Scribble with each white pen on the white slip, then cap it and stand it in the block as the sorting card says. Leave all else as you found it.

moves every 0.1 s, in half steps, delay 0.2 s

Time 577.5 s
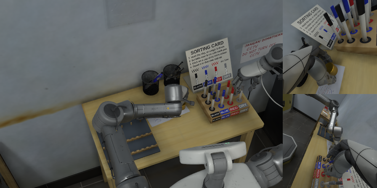C551 R600846531497600502400497499034t514526634i526576635m507575635r489544571e682811471 L536897552500600500466500406047t513481634i525417635m507417635r489457571e457821478

Lt501495500i500505500m500505500
Lt501495500
Lt501496500i500505500m500505500
Lt501496500i500505500m500505500
Li500505500m500505500
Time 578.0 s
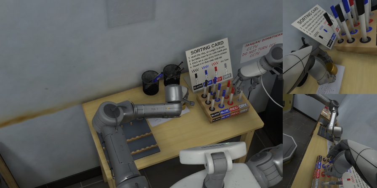C551 R600846531497600502400497499034t514526634i526576635m507575635r489544571e682811471 L536897552500600500466500406039t514477634i525422635m507422635r489457571e457821478

L499498498t500501500i500505500m500500499
Lt501490498i500504499m500505498r500500499
Lt502477494i499509497m499510496r500500497
Lt503472492i498510497m499512496
L499494496t502478494i499509497m499510497r500500497
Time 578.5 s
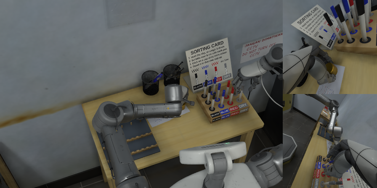C551 R600846531497600502400497499034t514526634i526576635m507575635r489544571e682811471 L536897552500600500466500406034t514476634i526426635m507424635r489456571e457821478

L500474496t502479495i499510498m500511497r500500497
L504454488t501479495r500500497
L517456457500500500500t502476493i498512497m500513496r500500497e498468494
L531470423t502473491i498514496m500514495r500499497e495472493
L539484404t503470490i498515495m499516494r500499497e499484496
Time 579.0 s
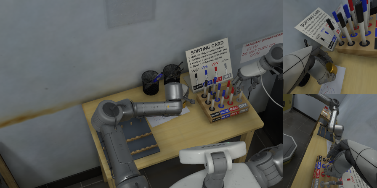C551 R600846531497600502400497499034t514526634i526576635m507575635r489544571e682811471 L537892550500600500466500406032t515474634i526426635m507424635r489456566e456818477

L542494401t503470490r500499497e504494500
L541502404t502470490e508502503
L538506412t502470490r500499498e516506507
L527516438t502470490e514514507
L514524466t502470490r500498499e509522507
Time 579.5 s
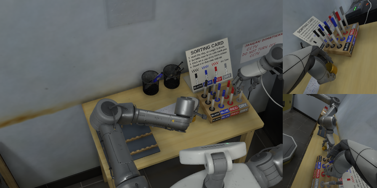C551 R600846531497600502400497499034t514526634i526576635m507575635r489544571e682812471 L547890526500600501467501406032t515473634i526426635m506425635r489455561e455815476

L503530486t502470490e507524506
L500526494t502470490
L499512496t502470490
Lt502470490
L499498498t502470490m500515495
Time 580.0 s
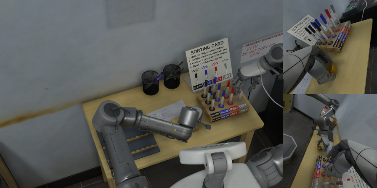C551 R600846531497600502400497499034t514526634i526576635m507575635r489544571e682812471 L550897520500600500466500406032t515473634i526426635m506425635r489453560e457819478

L499498498t502470490
Lt502470490
Lt502470490
L499500498t501484496i499507498m500508498
Lt500499500i500500501m500501500
Lt500501500i500499500m500499500
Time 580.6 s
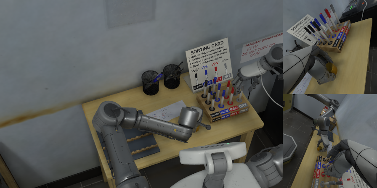C551 R600846531497600502400497499034t514526634i526576635m507575635r489544571e682812471 L550897520500600500466500406032t515474634i526426635m506425635r489453560e457820478

hold
Lt500500499i500499500m500499500
Li500499500m500499500
L499498496t499504500i500495500m500495500
Lt499507500i500493500m500493500r500502505
Lt499506500m500495500
Lt500502500m500499500r500501506
L499486498r500501506
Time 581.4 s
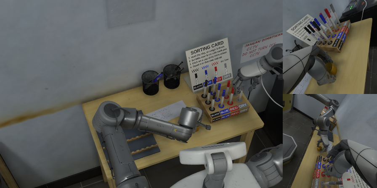C551 R600846531497600502400497499034t514526634i526576635m507575635r489544571e682812471 L550897520500600500466500406044t514479634i526420635m506419635r489454561e457820478

L499462498r500501505
L497442497r500501504
L494430496r500501502e497444488
L483426494e488436481
L466424486
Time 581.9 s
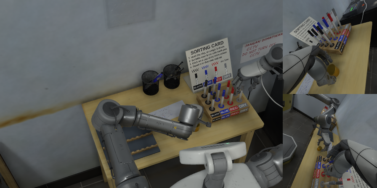C551 R600846531497600502400497499034t514526634i526576635m507575635r489544571e682812471 L550890520500600500466500406048t513481634i526417635m506417635r489456570e457815477

L443426477
L428432471
L418438468
L416440469
L426446472e440458438
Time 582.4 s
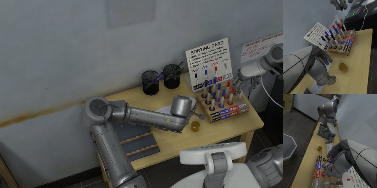C551 R600846531497600502400497499034t514526634i526576635m507575635r489544571e682812471 L539872516500600500466500406048t513481634i526417635m506417635r489457571e446800468

L443458476
L464472484
hold
L495498498
hold
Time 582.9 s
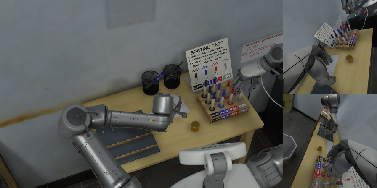C551 R600846531497600502400497499034t514526634i526576635m507575635r489544571e682812471 L523860509500600500466500406048t513481634i526417635m506417635r489457571e431792453

hold
hold
hold
L499498498
hold
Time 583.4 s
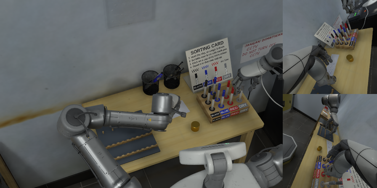C551 R600846531497600502400497499034t514526634i526576635m507575635r489544571e682812471 L522859509500600500466500406048t513481634i526417635m506417635r489457571e431792453

hold
hold
hold
hold
hold
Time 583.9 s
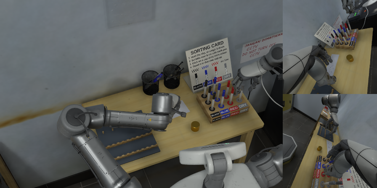C551 R600846531497600502400497499034t514526634i526576635m507575635r489544571e682812471 L522859509500600500466500406048t513481634i526417635m506417635r489457571e431792453

done
